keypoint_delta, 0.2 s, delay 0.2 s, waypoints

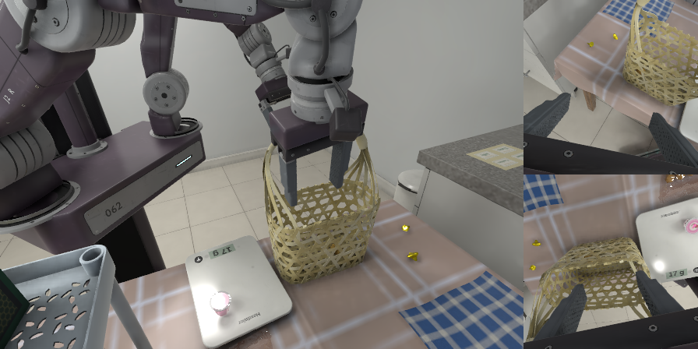R 68 234 347, 5 97 25, -93 13 -33, 70. L 82 256 635, 39 82 -42, -77 4 -63, 110. Camera 474, -3 51 86, 100 7 0

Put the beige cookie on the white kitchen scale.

R530510536507497499503499512 L500500501497499496504499502
